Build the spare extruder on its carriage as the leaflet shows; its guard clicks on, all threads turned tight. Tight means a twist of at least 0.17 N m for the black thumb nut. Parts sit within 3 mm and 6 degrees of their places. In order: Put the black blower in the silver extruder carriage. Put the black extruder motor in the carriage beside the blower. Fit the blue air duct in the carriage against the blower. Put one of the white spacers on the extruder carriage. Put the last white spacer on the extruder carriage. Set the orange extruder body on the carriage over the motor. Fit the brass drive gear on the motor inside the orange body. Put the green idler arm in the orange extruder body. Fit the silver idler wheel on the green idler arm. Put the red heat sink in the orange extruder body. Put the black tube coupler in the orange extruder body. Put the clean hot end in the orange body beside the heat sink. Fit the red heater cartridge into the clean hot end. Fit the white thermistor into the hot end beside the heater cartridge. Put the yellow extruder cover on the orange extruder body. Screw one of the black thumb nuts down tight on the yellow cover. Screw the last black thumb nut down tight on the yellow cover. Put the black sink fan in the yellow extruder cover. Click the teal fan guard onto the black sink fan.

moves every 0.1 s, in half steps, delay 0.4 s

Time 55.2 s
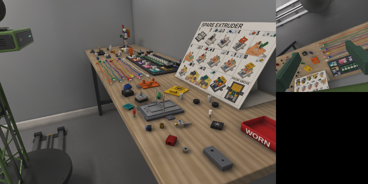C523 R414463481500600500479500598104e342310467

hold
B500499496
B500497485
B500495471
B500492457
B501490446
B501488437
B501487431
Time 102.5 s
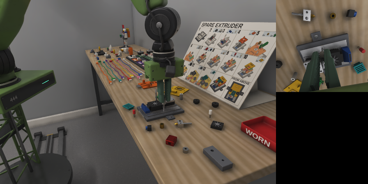C523 R516573384500600500406500466011e453415405

R500510500
R500510500
R500512500
R500512500
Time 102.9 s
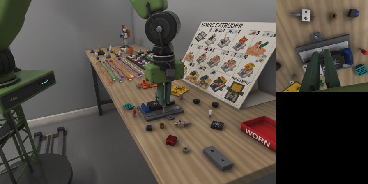C523 R516575384500600500406500466011e454416405

R500512500
R500510500
hold
hold
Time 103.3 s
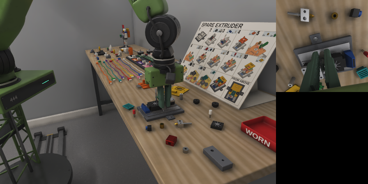C523 R516578384500600500406500466011e456418404

R500504500500500500507
hold
hold
hold
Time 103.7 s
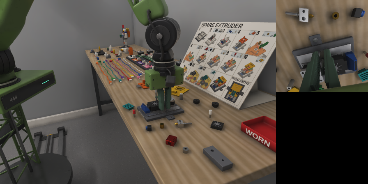C523 R516579384500600500406500466011e457419404

R500492500
R500480500
R500464500
R500452500
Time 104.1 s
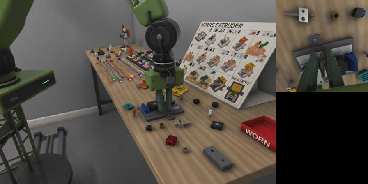C523 R516580384500600500406500466018e457419404

R500448500
R501448502
R505456506500504500500
R516472523500518500500
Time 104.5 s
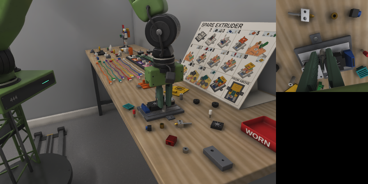C523 R516575384500600500406500466018e454416405

R529490543500536500509
R547506563500552500500
R555518576500560500500
R557530580500560500500
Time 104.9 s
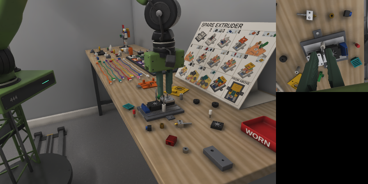C523 R516564385500600500405500467018e448410407

R552536573500558500500
R540540558500548500500
R529540541502534499500
R517534522502520499500
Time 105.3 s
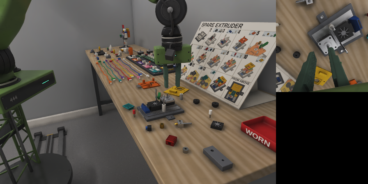C523 R526565398500600500400500503027e454412416

R509526511500510500500
R501514504
R500504500
hold
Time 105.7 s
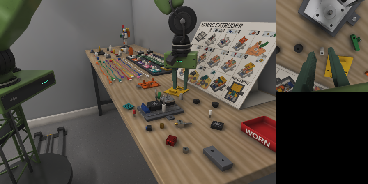C523 R535573411500600500408500538027e463420423

R500500500
R500502500
R500510500
R500518500
